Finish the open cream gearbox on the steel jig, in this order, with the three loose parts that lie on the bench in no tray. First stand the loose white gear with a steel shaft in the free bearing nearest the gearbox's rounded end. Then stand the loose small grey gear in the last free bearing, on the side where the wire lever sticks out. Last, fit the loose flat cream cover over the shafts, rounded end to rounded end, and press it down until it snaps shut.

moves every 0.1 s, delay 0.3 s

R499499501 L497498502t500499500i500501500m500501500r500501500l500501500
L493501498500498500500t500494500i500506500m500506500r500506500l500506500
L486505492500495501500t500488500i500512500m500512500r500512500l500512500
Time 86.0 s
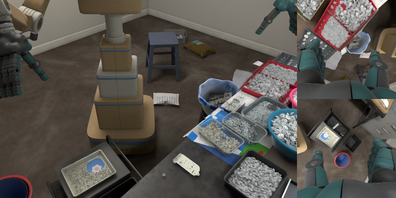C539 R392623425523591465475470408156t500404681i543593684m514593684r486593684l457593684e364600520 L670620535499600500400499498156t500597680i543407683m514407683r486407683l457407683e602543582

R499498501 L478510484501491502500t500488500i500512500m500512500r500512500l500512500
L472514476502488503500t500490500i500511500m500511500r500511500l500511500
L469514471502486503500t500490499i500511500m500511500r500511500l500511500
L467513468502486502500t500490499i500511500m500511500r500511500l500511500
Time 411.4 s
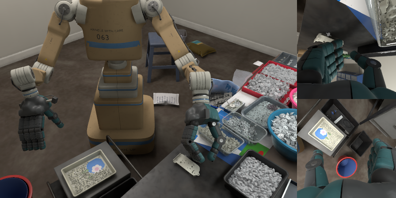C539 R392692425522591465476471407156t500404681i543593684m514593684r486593684l457593684e360671518 L553668379502567425600502504022t500525681i543478683m514478683r486478683l457478683e553652507

hold
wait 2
L499500501
L499502501
L498503501
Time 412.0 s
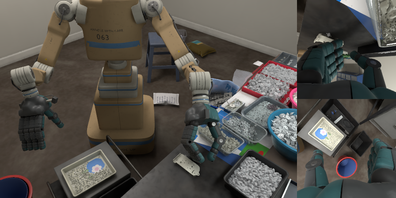C539 R392692425522591465476471407156t500404681i543593684m514593684r486593684l457593684e360671518 L553669379502567425600502504022t500525681i543478683m514478683r486478683l457478683e553652507

L497501500
L496499499
L495497498
L495497497
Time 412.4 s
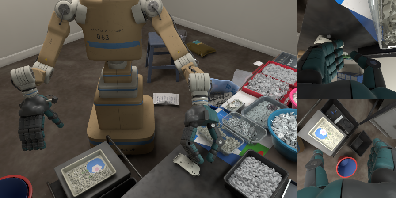C539 R392692425522591465476471407156t500404681i543593684m514593684r486593684l457593684e360671518 L553670379502567426600502504022t500525681i543478683m514478683r486478683l457478683e552653507

L495498497
L496498497
L496498498
L497497499
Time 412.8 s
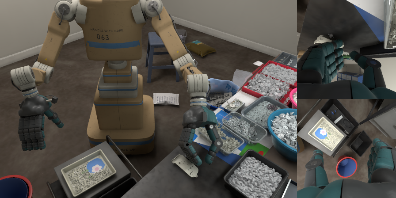C539 R392692425522591465476471407156t500404681i543593684m514593684r486593684l457593684e360671518 L551670377502567425600502504022t500525681i543478683m514478683r486478683l457478683e550653506

hold
L499496504
L499496507
L499496508
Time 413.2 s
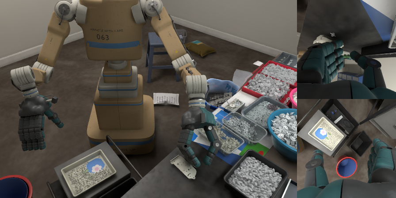C539 R392692425522591465476471407156t500404681i543593684m514593684r486593684l457593684e360671518 L549670376502567425600502504022t500525681i543478683m514478683r486478683l457478683e549652504

L498496508
hold
hold
hold
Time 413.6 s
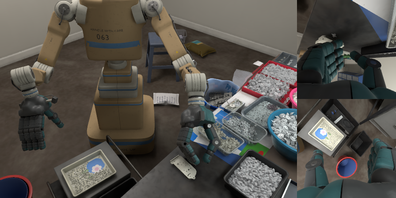C539 R392692425522591465476471407156t500404681i543593684m514593684r486593684l457593684e360671518 L549669378502567425600501504022t500525681i543478683m514478683r486478683l457478683e550653506

hold
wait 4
L499498504
L497498507
L497499507
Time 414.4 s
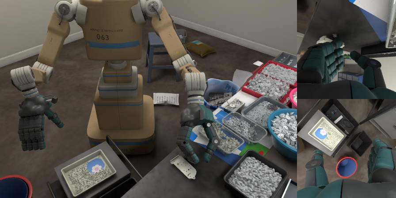C539 R392692425522591465476471407156t500404681i543593684m514593684r486593684l457593684e360671518 L549669379502567425600502504022t500525681i543478683m514478683r486478683l457478683e550654506

L497499504
L498499503
L499500502
L500500502
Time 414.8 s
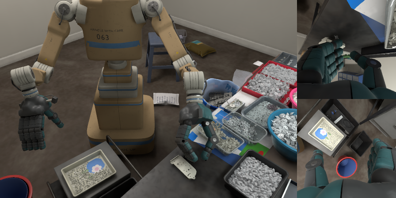C539 R392692425522591465476471407156t500404681i543593684m514593684r486593684l457593684e360671518 L548669381502567425600501504022t500525681i543478683m514478683r486478683l457478683e550655508

L500500502
L499499503
L499499503
L499499503
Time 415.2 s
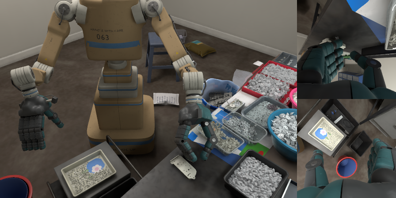C539 R392692425522591465476471407156t500404681i543593684m514593684r486593684l457593684e360671518 L547670381502567425600502504022t500525681i543478683m514478683r486478683l457478683e550656508

L498498504
L498498504
L498499504
L498498504
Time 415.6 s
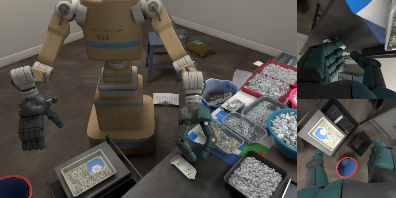C539 R392692425522591465476471407156t500404681i543593684m514593684r486593684l457593684e360671518 L547670382502567425600502504022t500525681i543478683m514478683r486478683l457478683e550656509

L498498504
L498498504
L498498504
L498498504
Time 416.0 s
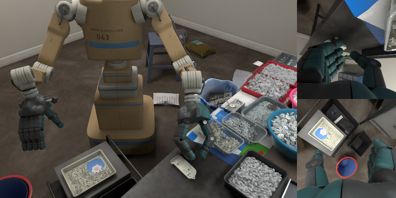C539 R392692425522591465476471407156t500404681i543593684m514593684r486593684l457593684e360671518 L546670383502567426600502504022t500525681i543478683m514478683r486478683l457478683e550657509

L498498504
L498498503
L499498503
hold
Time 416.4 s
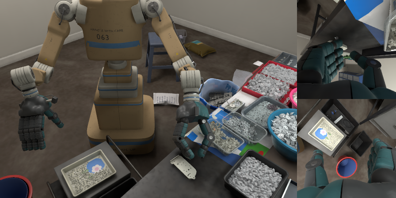C539 R392692425522591465476471407156t500404681i543593684m514593684r486593684l457593684e360671518 L545670384502567425600502504022t500525681i543478683m514478683r486478683l457478683e550658510

hold
L501498499
L502498498
L502497497
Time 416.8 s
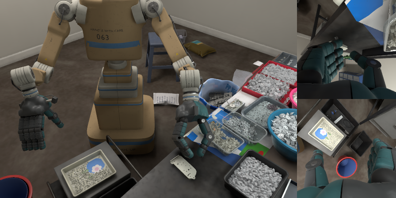C539 R392692425522591465476471407156t500404681i543593684m514593684r486593684l457593684e360671518 L545671385502567425600502504022t500525681i543478683m514478683r486478683l457478683e551659511

L502497498
L501497499
hold
hold
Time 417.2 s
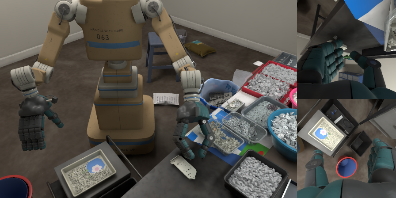C539 R392692425522591465476471407156t500404681i543593684m514593684r486593684l457593684e360671518 L546670383502567425600502504022t500525681i543478683m514478683r486478683l457478683e550658510

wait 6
L499498503
L498499505
L498499505
L498499504
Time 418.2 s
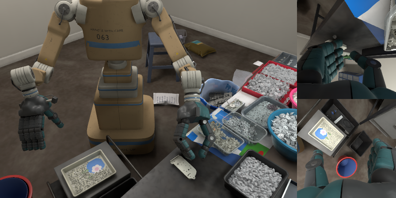C539 R392692425522591465476471407156t500404681i543593684m514593684r486593684l457593684e360671518 L546670383502567425600502504022t500525681i543478683m514478683r486478683l457478683e550658510

L498498504
L498498505
L498498504
L498498504
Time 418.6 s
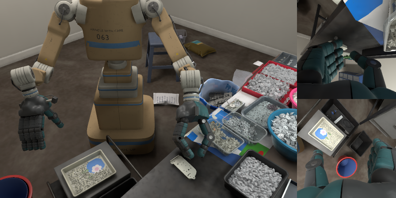C539 R392692425522591465476471407156t500404681i543593684m514593684r486593684l457593684e360671518 L545671385502567425600501504022t500525681i543478683m514478683r486478683l457478683e551659511

L498498504
L498498504
L498498503
L498498503
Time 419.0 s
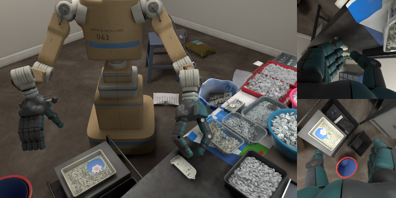C539 R392692425522591465476471407156t500404681i543593684m514593684r486593684l457593684e360671518 L545671386502567425600502504022t500525681i543478683m514478683r486478683l457478683e551660512

hold
hold
L500497500
L499495499
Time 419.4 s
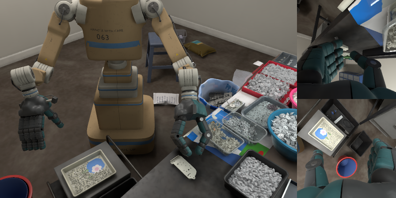C539 R392692425522591465476471407156t500404681i543593684m514593684r486593684l457593684e360671518 L544670387502567425600502504022t500525681i543478683m514478683r486478683l457478683e551660512

L495493499
L491493501
L489495503
L488498504
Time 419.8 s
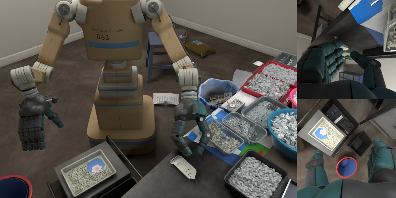C539 R392692425522591465476471407156t500404681i543593684m514593684r486593684l457593684e360671518 L544670387502567425600502504022t500525681i543478683m514478683r486478683l457478683e551660512

L491501505
L496503504
L500503503
L501501503
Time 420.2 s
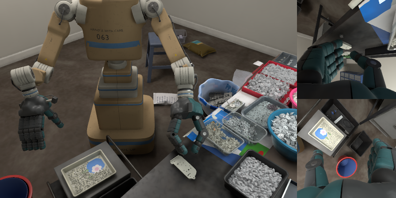C539 R392692425522591465476471407156t500404681i543593684m514593684r486593684l457593684e360671518 L539669387502567425600501504022t500525681i543478683m514478683r486478683l457478683e548661511

L502499503
hold
L501498502
L501498502
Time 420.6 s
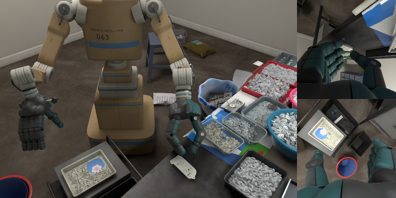C539 R392692425522591465476471407156t500404681i543593684m514593684r486593684l457593684e360671518 L539670388502567425600501504022t500525681i543478683m514478683r486478683l457478683e548662512

L501498502
L501498502
hold
hold
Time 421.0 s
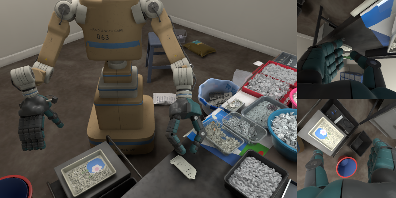C539 R392692425522591465476471407156t500404681i543593684m514593684r486593684l457593684e360671518 L539671389502567425600501504022t500525681i543478683m514478683r486478683l457478683e548662513

L499497500
L498495498
L500493497
L504492496
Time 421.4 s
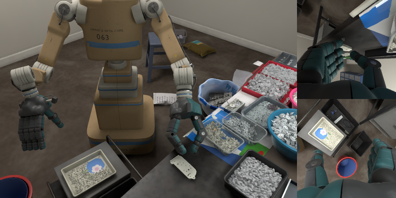C539 R392692425522591465476471407156t500404681i543593684m514593684r486593684l457593684e360671518 L540671389502567425600502504022t500525681i543478683m514478683r486478683l457478683e549662513

L508495496
L511498496
L510501497
L506502498
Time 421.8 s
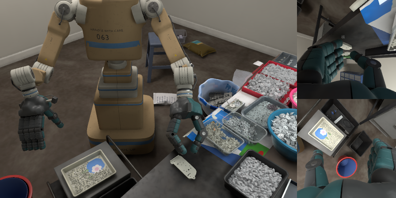C539 R392692425522591465476471407156t500404681i543593684m514593684r486593684l457593684e360671518 L540669387502567426600501504022t500525681i543478683m514478683r486478683l457478683e548661511

L503501499
hold
hold
hold
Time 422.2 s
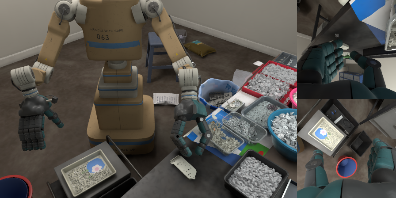C539 R392692425522591465476471407156t500404681i543593684m514593684r486593684l457593684e360671518 L544670385502567426600502504022t500525681i543478683m514478683r486478683l457478683e550659511

hold
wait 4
L501499502503502506500t500497500i500502500m500502500r500502500l500502500
L503500503505504512500t500494500i500505500m500505500r500505500l500505500
L506500503506505514500
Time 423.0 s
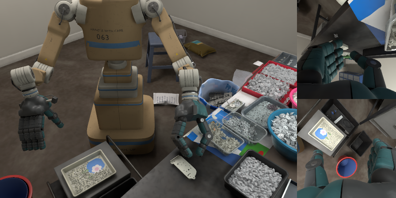C539 R392692425522591465476471407156t500404681i543593684m514593684r486593684l457593684e360671518 L544670385502567425600502504022t500525681i543478683m514478683r486478683l457478683e550659511

L506500503506505515500t500494500i500505500m500505500r500505500l500505500
L505499502506505515500t500495500i500505500m500505500r500505500l500505500
L504499503505505514500t500498499i500501500m500501500r500501500l500501500
L502498503503503508500t500495498i500501499m500501499r500501499l500501499
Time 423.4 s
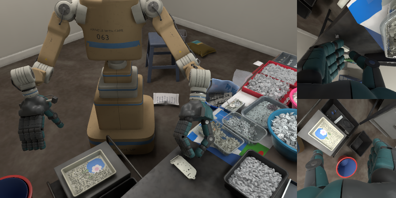C539 R392692425522591465476471407156t500404681i543593684m514593684r486593684l457593684e360671518 L545671386489571430599515500014t500522681i543481683m514481683r486481683l457481683e555654510

Lt500499500i500501500m500501500r500501500l500501500
L499499501500500500500t500496499i500502500m500502500r500502500l500502500
L499501501t500494498i500503500m500503500r500503500l500503500
Lt500492497i500503499m500503499r500503499l500503499
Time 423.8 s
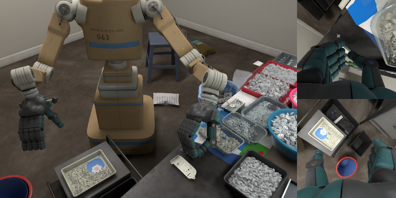C539 R392692425522591465476471407156t500404681i543593684m514593684r486593684l457593684e360671518 L547671386471572437594534496006t500517680i543485683m514485683r486485683l457485683e559648508

Lt500501500i500499500m500499500r500499500l500499500
Lt500504502i500499501m500499501r500499501l500499501
Li500499501m500499501r500499501l500499501
hold
